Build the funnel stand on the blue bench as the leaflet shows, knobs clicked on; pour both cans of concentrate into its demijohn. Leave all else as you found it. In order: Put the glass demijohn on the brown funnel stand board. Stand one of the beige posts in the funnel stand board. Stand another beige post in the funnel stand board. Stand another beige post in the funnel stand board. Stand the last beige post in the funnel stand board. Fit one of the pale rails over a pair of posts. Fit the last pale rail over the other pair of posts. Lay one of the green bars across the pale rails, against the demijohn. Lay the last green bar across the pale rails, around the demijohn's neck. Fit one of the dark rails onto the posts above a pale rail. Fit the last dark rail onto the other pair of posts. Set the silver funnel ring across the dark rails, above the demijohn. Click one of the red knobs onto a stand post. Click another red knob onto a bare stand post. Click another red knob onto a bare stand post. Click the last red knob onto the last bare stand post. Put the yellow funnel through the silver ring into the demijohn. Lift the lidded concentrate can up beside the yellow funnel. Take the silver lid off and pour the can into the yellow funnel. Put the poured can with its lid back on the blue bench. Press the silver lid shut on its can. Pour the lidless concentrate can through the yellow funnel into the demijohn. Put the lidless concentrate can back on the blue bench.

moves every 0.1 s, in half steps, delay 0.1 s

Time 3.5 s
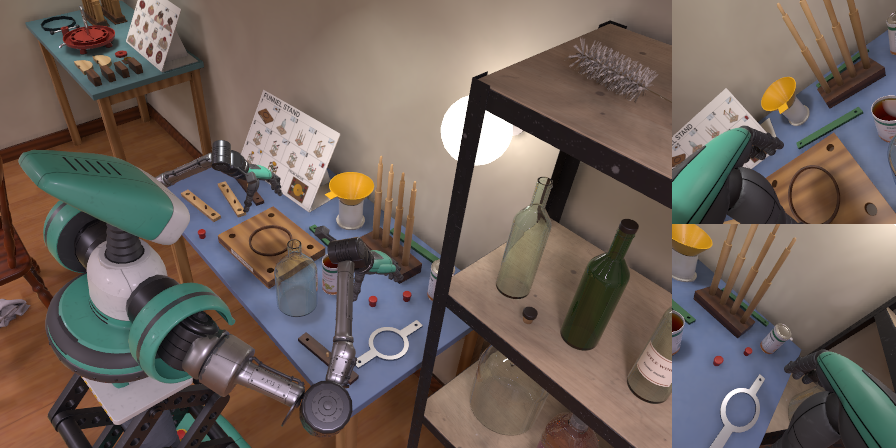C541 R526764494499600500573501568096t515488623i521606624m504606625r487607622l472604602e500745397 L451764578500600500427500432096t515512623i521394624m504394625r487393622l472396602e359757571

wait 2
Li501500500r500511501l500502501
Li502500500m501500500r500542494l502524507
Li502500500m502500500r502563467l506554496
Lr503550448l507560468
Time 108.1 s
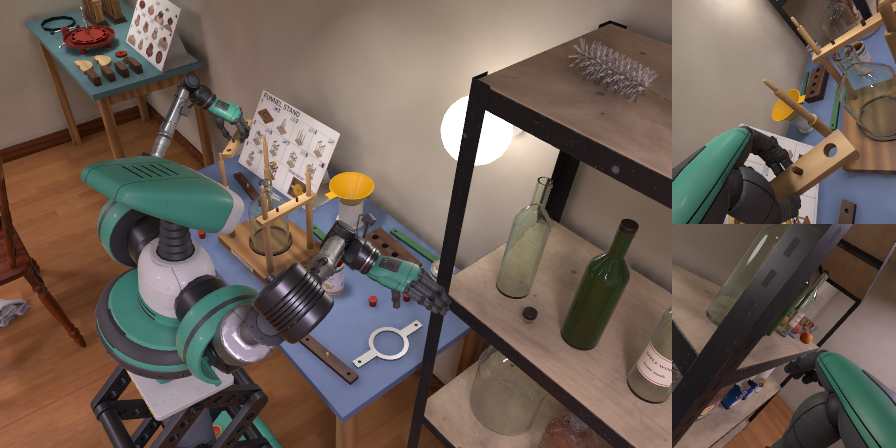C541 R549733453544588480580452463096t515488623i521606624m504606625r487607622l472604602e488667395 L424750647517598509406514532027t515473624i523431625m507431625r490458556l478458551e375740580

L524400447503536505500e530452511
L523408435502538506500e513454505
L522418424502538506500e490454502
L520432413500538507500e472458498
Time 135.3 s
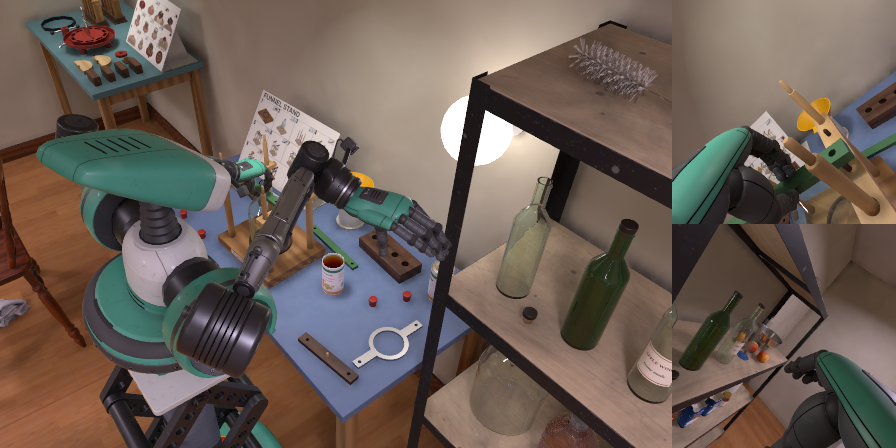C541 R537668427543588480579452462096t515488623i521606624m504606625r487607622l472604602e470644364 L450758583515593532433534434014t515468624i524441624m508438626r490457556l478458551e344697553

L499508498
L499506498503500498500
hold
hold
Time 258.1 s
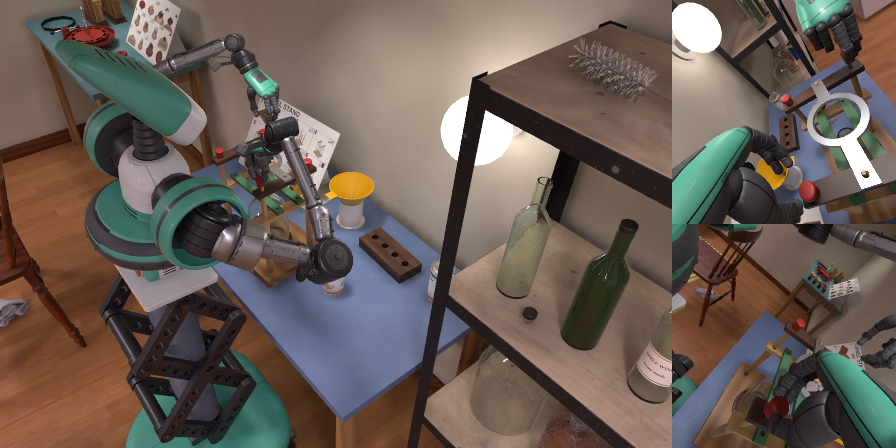C541 R452734563500600500438500579017t515532624i523563625m507564625r490543556l478542550e499737487 L449725630501600500420500560036t515479624i524428625m507427625r490460566l479460559e354703634

hold
hold
hold
R503502500
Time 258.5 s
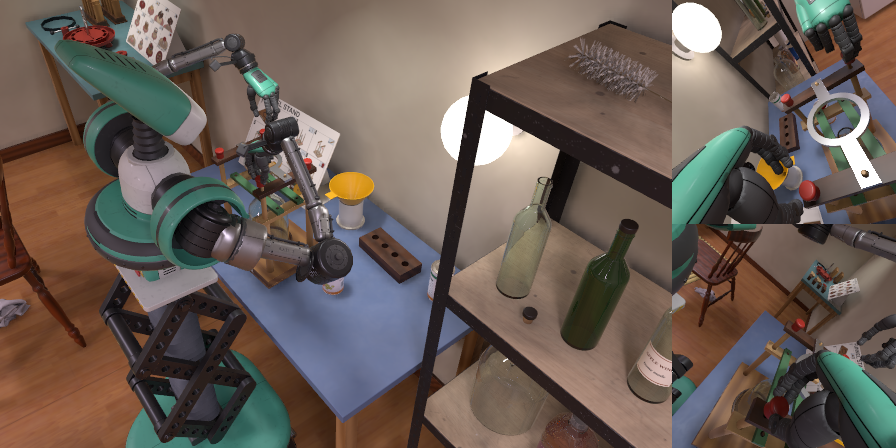C541 R452734563500600500438500579017t515532624i523563625m507564625r490543556l478542550e499737487 L449725630501600500420500560036t515479624i524428625m507427625r490460566l479460559e354703634

R503506502
R505508504
R503510502
R500510500
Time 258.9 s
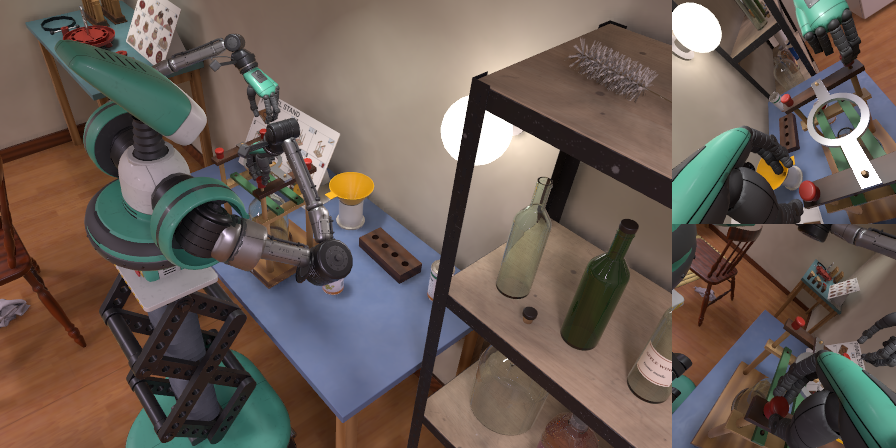C541 R453736564500600500438500579017t515532624i523563625m507564625r490543556l478542550e499737486 L449725630501600500420500560036t515479624i524428625m507427625r490460566l479460559e354703634

R498510499
R498510499
R500510500
R500510500
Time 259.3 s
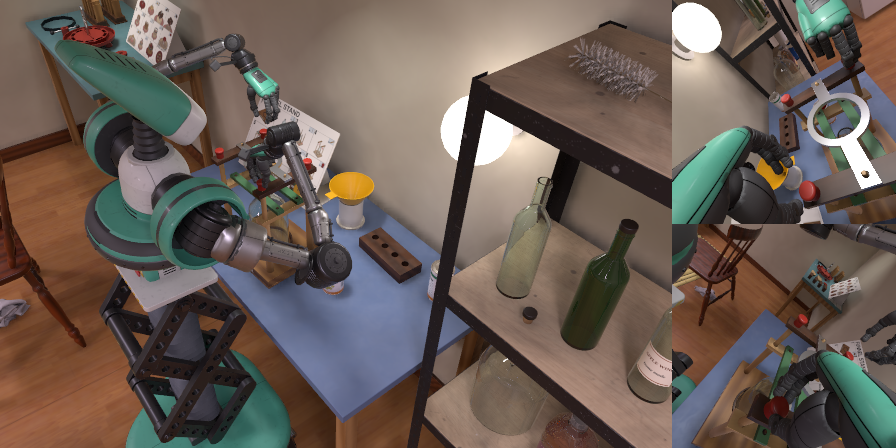C541 R453738564500600500438500579017t515532624i523563625m507564625r490543556l478542550e498738485 L449725630501600500420500560036t515479624i524428625m507427625r490460566l479460559e354703634

R500510500
R500510500
R501514498
R501518498
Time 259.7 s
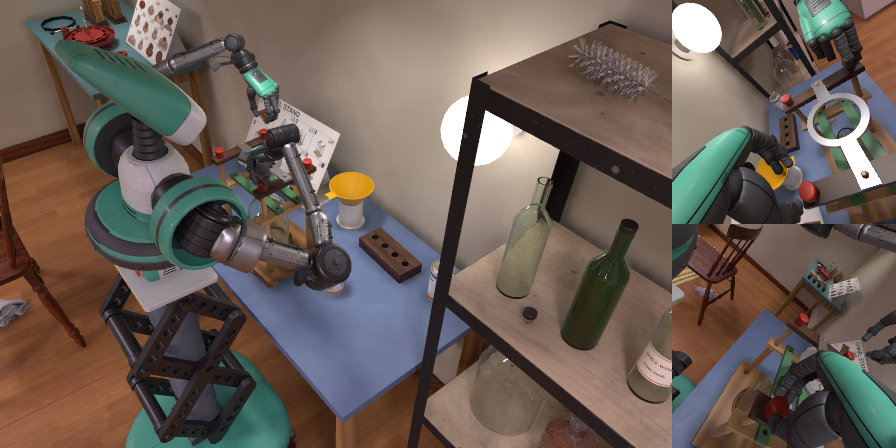C541 R453739564500600501438499579017t515531624i523563625m507564624r490543556l478542550e498739484 L449725630501600500420500560036t515479624i524428625m507427625r490460566l479460559e354703634

R503522500t504526490i498486495
R502524501
R502500501t503528488m499487495
hold
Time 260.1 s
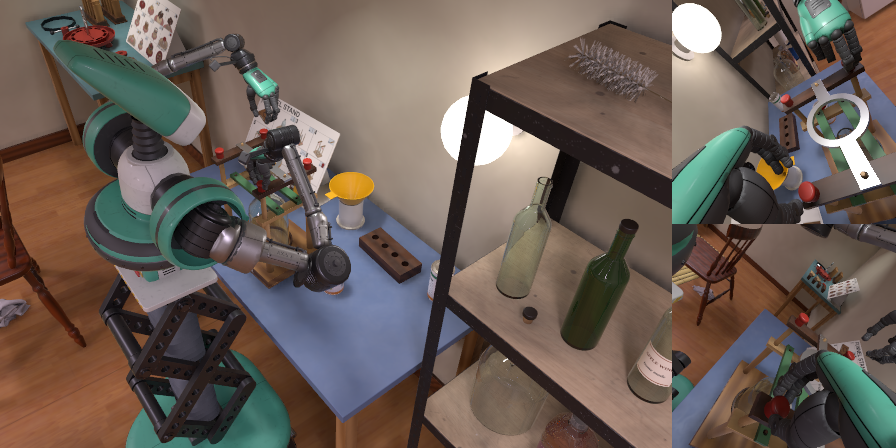C541 R453739564500600501438499579017t515532624i524563625m506564624r490543556l478542550e498739484 L449725630501600500420500560036t515479624i524428625m507427625r490460566l479460559e354703634

R502502501
hold
R500502497
hold
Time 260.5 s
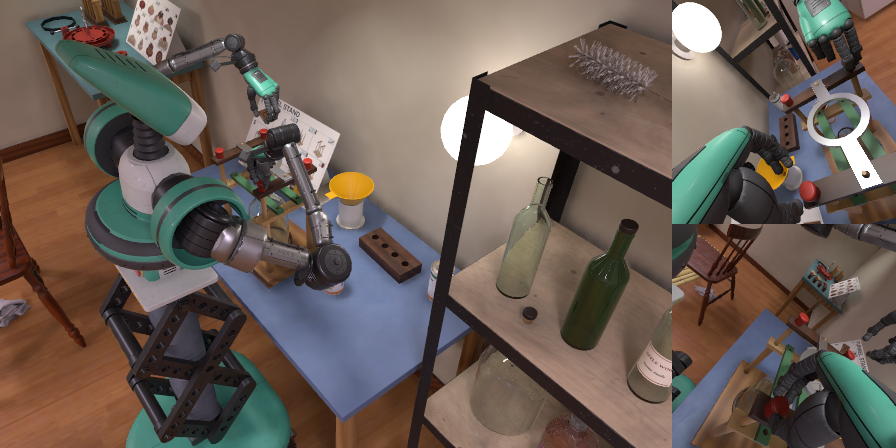C541 R453739564500600501438499579017t515532624i524563625m506564625r490543556l478542550e498739484 L449725630501600500420500560036t515479624i524428625m507427625r490460566l479460559e354703634

hold
hold
Rt502518494i499490497m500491497
R501500498t500504499i500498499m500498499
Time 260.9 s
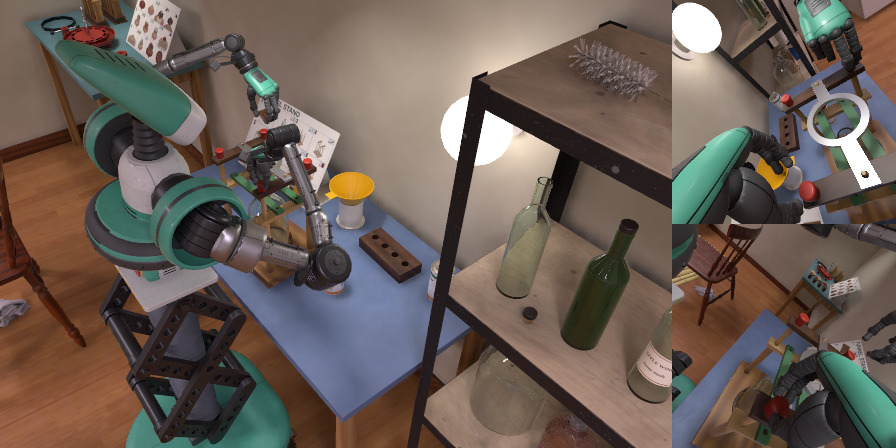C541 R453739564500600501438499579017t515532624i524563625m506564625r490543556l478542550e498739484 L449725630501600500420500560036t515479624i524428625m507427625r490460566l479460559e354703634

Rt500499500i500501500m500501500
Rt500499500i499502500m500501500
Rt500499500i499502500m500502500
Rt500498500i500502500m500502500
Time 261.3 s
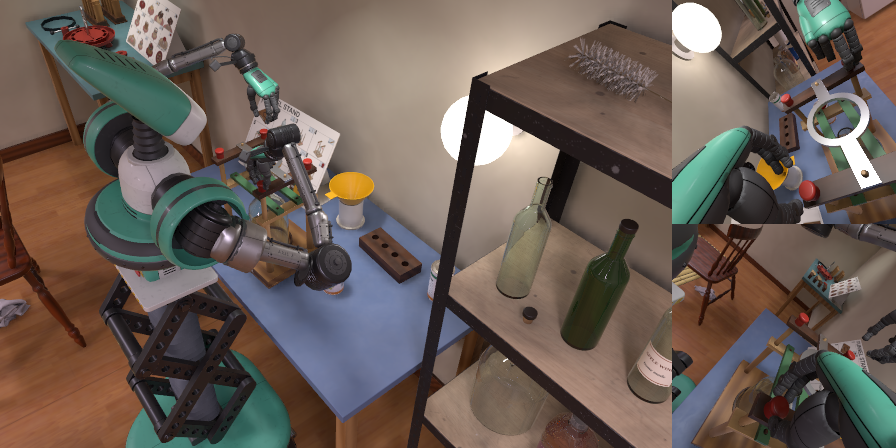C541 R453739564500600500438499579022t515529624i523566625m506566625r490543556l478542550e498739484 L449725630501600500420500560036t515479624i524428625m507427625r490460566l479460559e354703634

Rt500492500i500507500m500507500r500499502l500499501
Rt500492500m500508500r500496504l501497503
Ri500504500m500504500r500499505l500498504
Rt500498500r500499503l501499506
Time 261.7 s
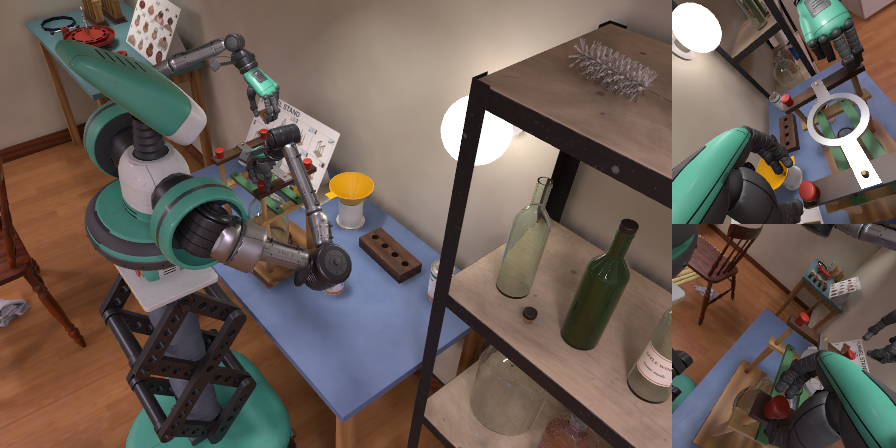C541 R453739564500600500438500579036t515522624i524572625m506573625r490540559l478540553e498739484 L449725630501600500420500560036t515479624i524428625m507427625r490460566l479460559e354703634

R500486500r500501505 L489500502
R500464500l501500504 L465498506
R502442501l500500502 L436496511
R505430504504502501500r500500502 L407496517
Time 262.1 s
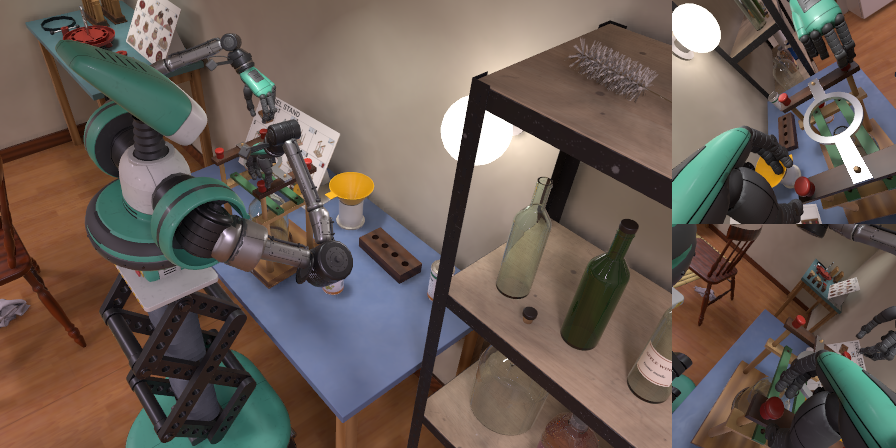C541 R454731564500600501438499579036t515521624i524572625m506573625r490541564l479540559e500736487 L441725632501600500420500560036t515479624i524428625m507427625r490460566l479460559e348703632

R523432513512504504500l500500501 L391496517
R552444524521508506500r500499501 L387496517
R578466537527512511500r500499501 L400498512
R595490547529516512500 L423498509
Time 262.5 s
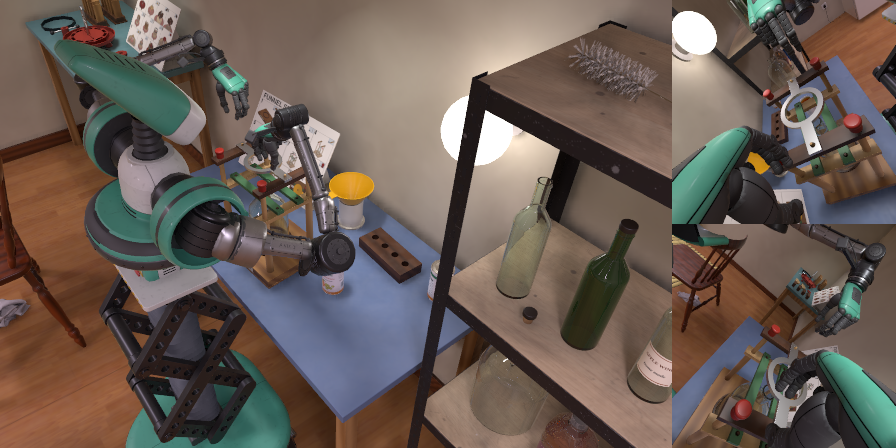C541 R462721569496599513443487581036t515521624i524572625m506573625r490540566l479539560e501733487 L421724635502600501420501560036t515479624i524428625m507427625r490460566l479460559e329698623

R600514551530516513500t500504500i500496500m500496500 L452500506
R597532554530518510500t501508499m500497499r500500499l500500499 L479500504
R593550553530520510500t500501500i500499500m500499500r499500500l500499500
R586560553528520509500t500502500i500498500m500499500r499500500 L499500502499500502500
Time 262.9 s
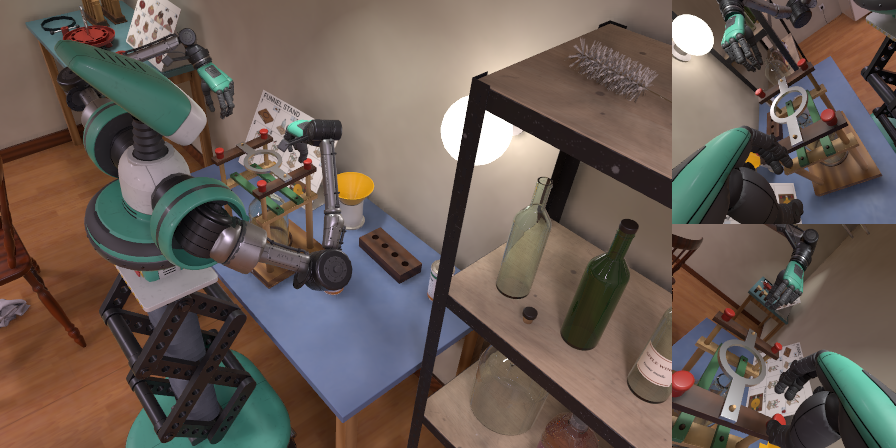C541 R482727581490594533455466583028t515526624i524569625m506570624r490540566l478539559e498741480 L415724636501600500420501560036t515479624i524428625m507427625r490460566l479460559e324697620

R579572548527520511500t501512497i499493498m500493498r500500498l501500498
R573578546527522511500t500500501i500499500m500500501r501500500l501500500
R567588544526522509500t501508498i500496499m500497499r500500499l500500499
R561592539524524508500t499493501i501503501m500502501r500500501l500500501
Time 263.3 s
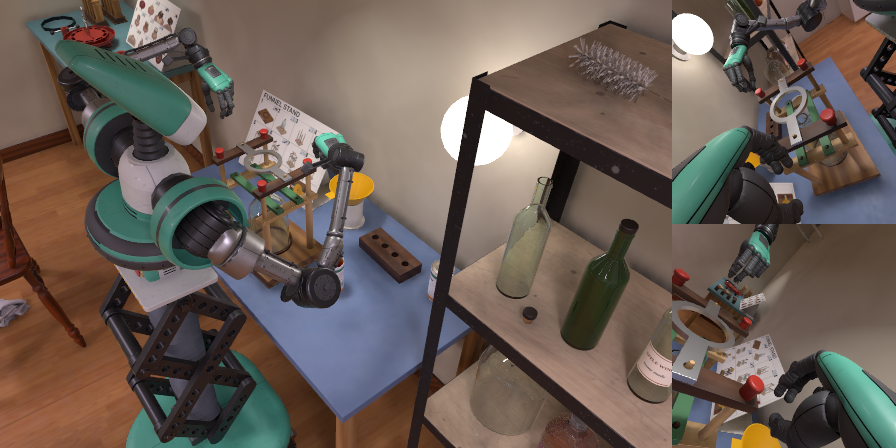C541 R497742591489585551470448580021t515530623i523566625m506567624r490540565l479539559e490751477 L415724636501600500420500560036t515479624i524428625m507427625r490460566l479460559e324697620

R555598537524524508500t500495501m500501501r500500501
R548602536524526508500i500503501
R540606536522526507500
R533608535521528506500
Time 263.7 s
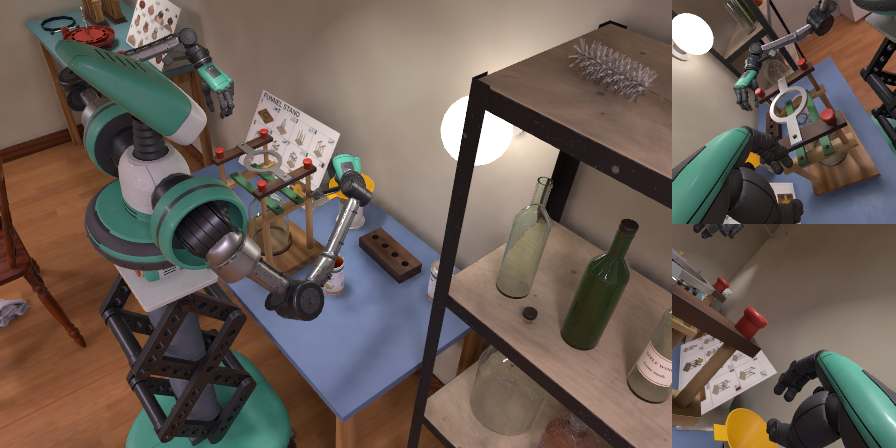C541 R507762598494576565487435575028t515525624i524568625m506568625r490540566l479539559e480760477 L415724636501600500420500560036t515479624i524428625m507427625r490460566l479460559e324697620

R528608539521528506500
R520606543521528506500e440532539
R516594542516526505500e449522544
R508574536513522503500e454514543
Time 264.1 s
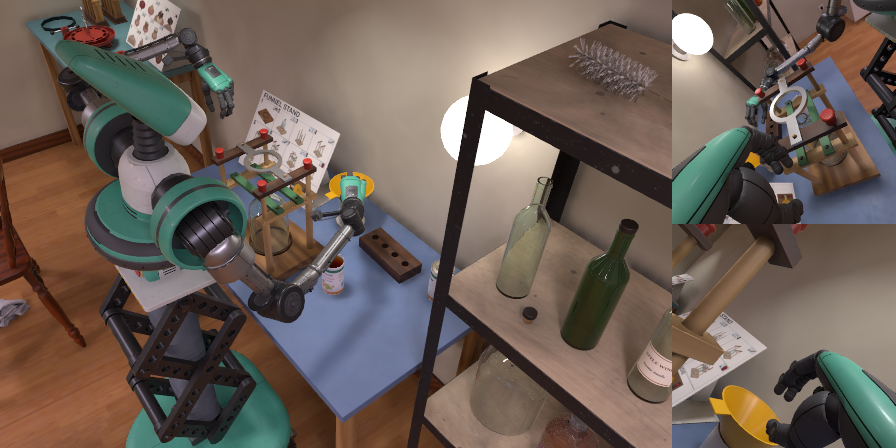C541 R513782607504567574503426567028t515525624i524568625m506568625r490540566l479539559e468766484 L415724636500600500420500560036t515479624i524428625m507427625r490460566l479460559e324697620

R503546525507516500500
R500520513
hold
hold
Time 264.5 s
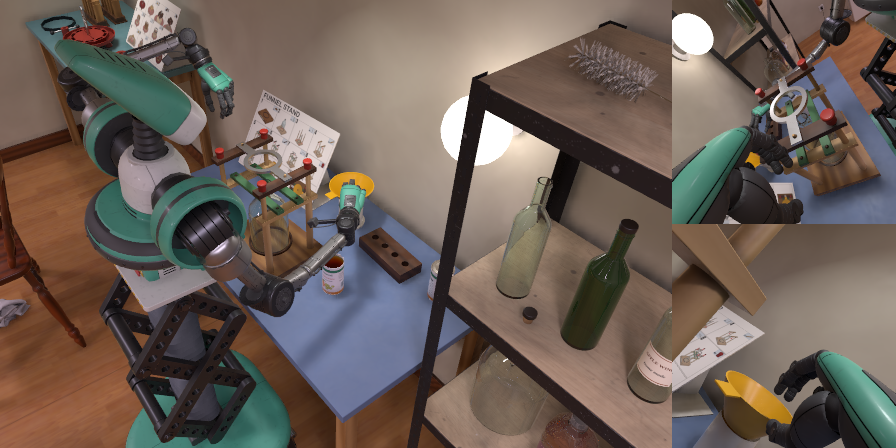C541 R513788610509565576508424564028t515525624i524568625m506568625r490540566l479539559e464767489 L415724636501600500420500560036t515479624i524428625m507427625r490460566l479460559e324697620

hold
R499514512
R499530522502500501500
R500538530
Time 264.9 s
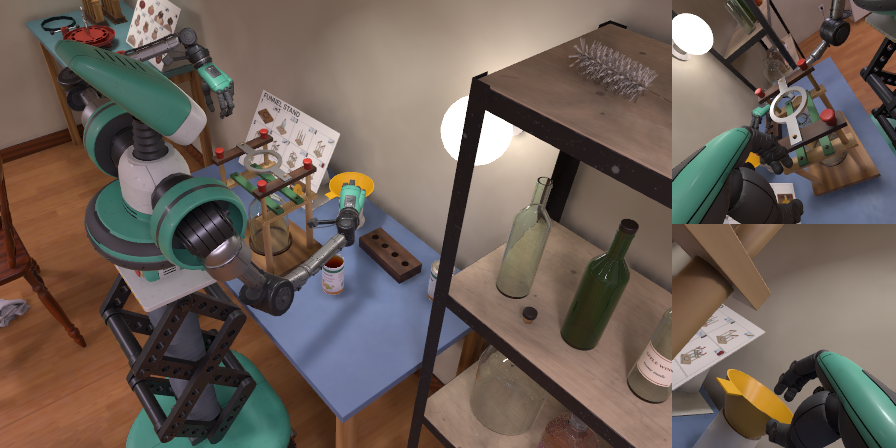C541 R513792613509564576508423564028t515525624i524568625m506568625r490540566l479539559e463767492 L415724636501600500420500560036t515479624i524428625m507427625r490460566l479460559e324697620

R501538528t500503500i500497500m500497500
R502532527t500505500i500495500m500495500e504486538
R503528520t500505500i500495500m500495500e509486527
R502516511t500505500i500495500m500495500e509490514
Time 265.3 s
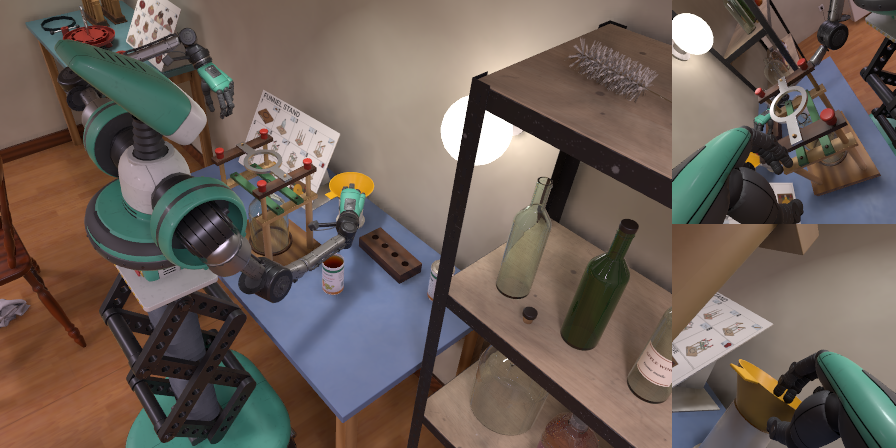C541 R513799618509564576508423564018t515530624i524563625m506563625r490540566l479539559e463764500 L415724636501600500420500560036t515479624i524428625m507427625r490460566l479460559e324697620

Rt500504500i500495500m500495500e504496505
Rt500504500i500495500m500495500
Rt500504500i500495500m500495500
Rt500504500i500494500m500494500e509500494
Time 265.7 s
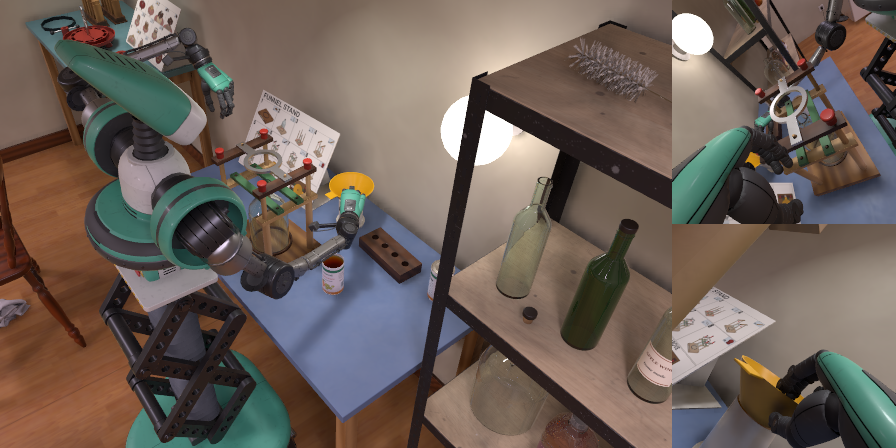C541 R513799618509564576508423564008t516534624i524558626m506558626r490540566l479539559e463764501 L415724636501600500420500560036t515479624i524428625m507427625r490460566l479460559e324697620

Rt499504500i500494500m500494500
Rt499505500i500494500m500494500
R500500500t500501500i500497500m500498500
Rt501506498i499497498m500498498r500500499
